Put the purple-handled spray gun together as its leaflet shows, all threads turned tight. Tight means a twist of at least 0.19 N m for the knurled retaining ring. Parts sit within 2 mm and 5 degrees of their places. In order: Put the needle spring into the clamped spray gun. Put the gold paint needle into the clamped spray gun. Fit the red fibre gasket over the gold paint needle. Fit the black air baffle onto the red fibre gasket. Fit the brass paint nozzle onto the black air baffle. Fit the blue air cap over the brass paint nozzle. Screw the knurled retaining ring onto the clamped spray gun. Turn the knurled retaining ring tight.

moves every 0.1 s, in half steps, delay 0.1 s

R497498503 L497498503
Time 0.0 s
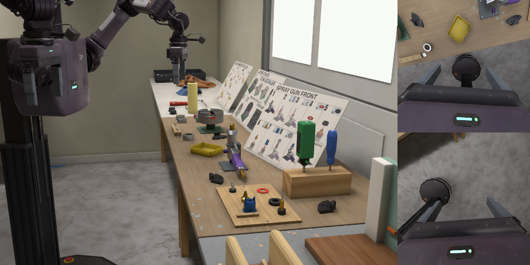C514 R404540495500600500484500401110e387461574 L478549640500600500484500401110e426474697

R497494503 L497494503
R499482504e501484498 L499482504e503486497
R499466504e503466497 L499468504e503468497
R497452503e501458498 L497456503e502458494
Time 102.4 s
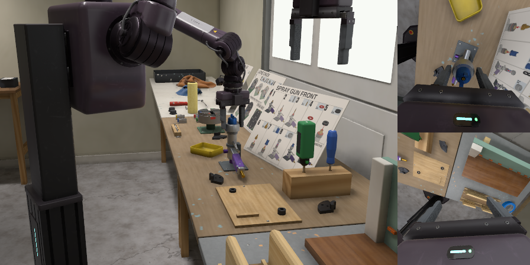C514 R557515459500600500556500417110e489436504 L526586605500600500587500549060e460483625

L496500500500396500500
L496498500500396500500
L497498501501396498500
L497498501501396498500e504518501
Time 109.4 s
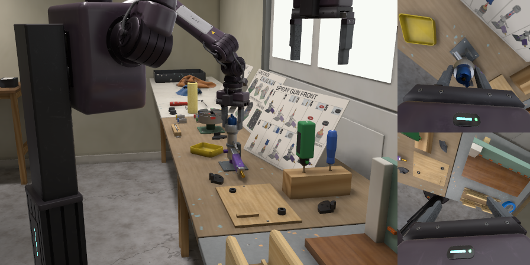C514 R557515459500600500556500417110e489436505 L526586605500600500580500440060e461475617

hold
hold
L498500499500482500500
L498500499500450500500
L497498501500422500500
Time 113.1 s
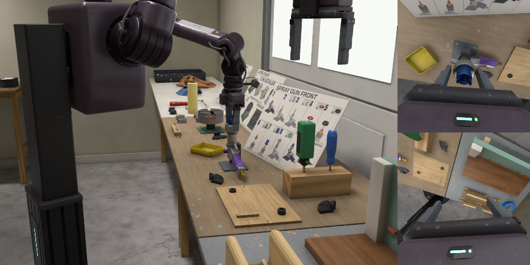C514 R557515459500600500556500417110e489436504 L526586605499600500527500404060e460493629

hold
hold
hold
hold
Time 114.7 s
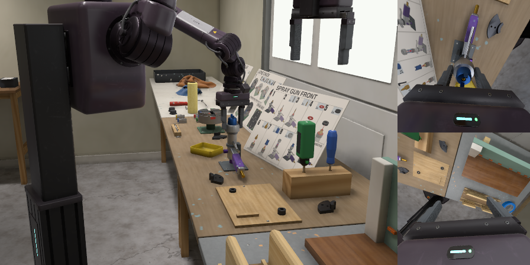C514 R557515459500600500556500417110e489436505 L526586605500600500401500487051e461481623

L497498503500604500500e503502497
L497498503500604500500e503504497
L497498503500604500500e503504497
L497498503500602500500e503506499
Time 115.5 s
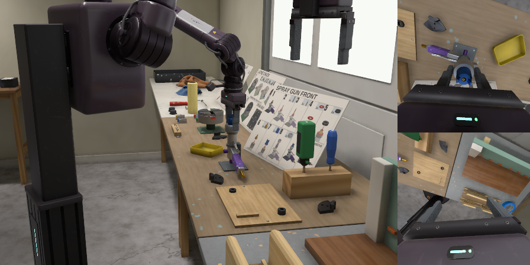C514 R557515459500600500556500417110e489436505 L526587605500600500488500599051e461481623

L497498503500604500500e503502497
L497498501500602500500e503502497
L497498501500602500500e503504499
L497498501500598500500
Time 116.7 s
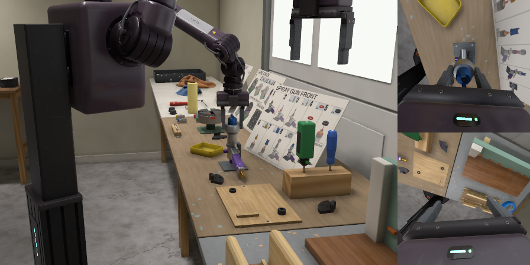C514 R556515459500600500556500417110e489436505 L526587605500600500600500492052e461479621

hold
L496498499500508500500
hold
hold
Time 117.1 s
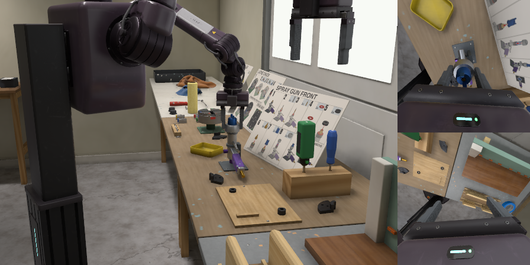C514 R557515459500600500556500417110e489436505 L526587605500600500599500484051e461478620

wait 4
L496498499500516500500
L496498499500528500500
L496498500500522500500
hold
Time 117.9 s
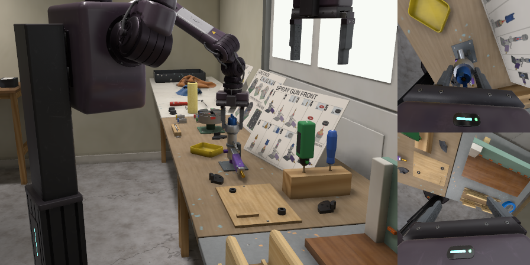C514 R557515459500600500556500417110e489436505 L526587605500600500596500473051e461477619

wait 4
L497498503
hold
hold
L497498503498516499500
L497498503500528500500
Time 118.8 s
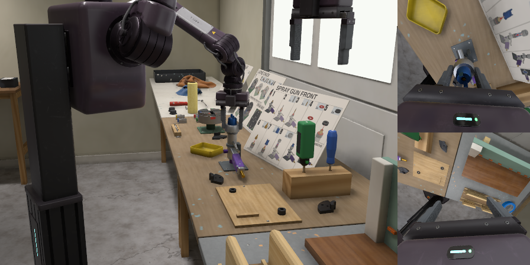C514 R557515459500600500556500417110e489436505 L526587605500600500595500470051e461477620

L496498500500522500500
hold
hold
L494498500500506500515
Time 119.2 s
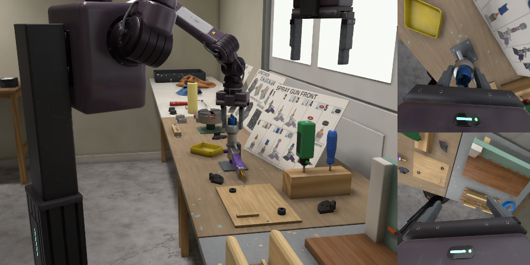C514 R557515459500600500556500417110e489436505 L526587605500600500592500461051e461476619

hold
hold
hold
hold
hold
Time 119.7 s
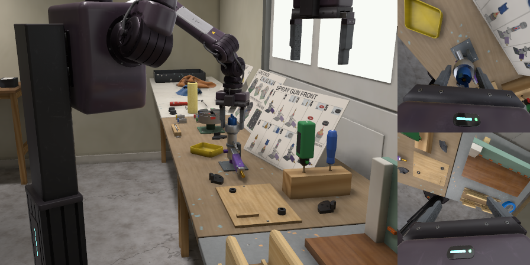C514 R556515459500600500556500417110e489436505 L526586605500600500591500459066e461476619

L498498499
L498490499
L498478499
L497458501
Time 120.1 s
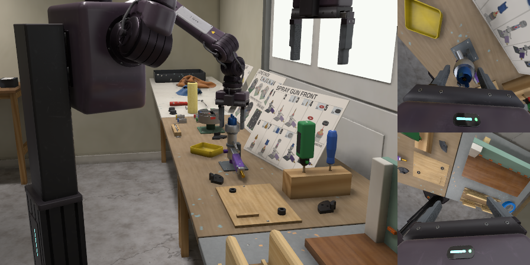C514 R557515459500600500556500417110e489436505 L526586605500600500591500458066e461475619

L496438500
L496420500
L496412500
L497416501
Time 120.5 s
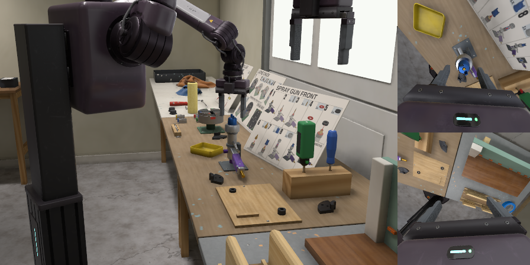C514 R556515459500600500556500417110e489436505 L526571605500600500591500458066e456466618

L497430501
L497452501
L496472499
L496488500
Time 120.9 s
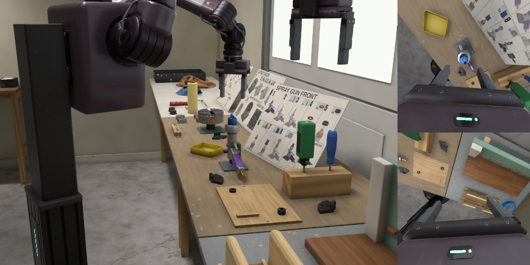C514 R556515459500600500556500417110e489436505 L526557605500600500591500458066e452460616

hold
L497498501
hold
hold
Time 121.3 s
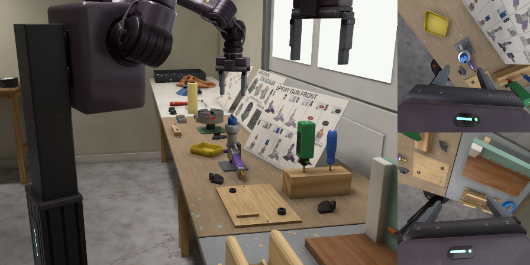C514 R557515459500600500556500417110e489436505 L526557605500600500591500458066e452460615

hold
hold
hold
hold
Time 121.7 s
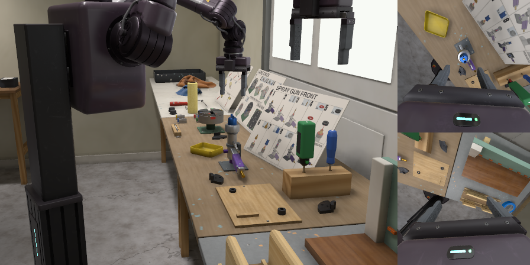C514 R557515459500600500556500417110e489436505 L526556605500600500591500458066e452460615

hold
hold
hold
hold
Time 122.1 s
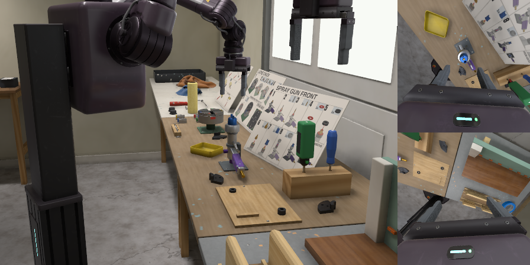C514 R557515459500600500556500417110e489436505 L526557605500600500591500458066e452460615

done
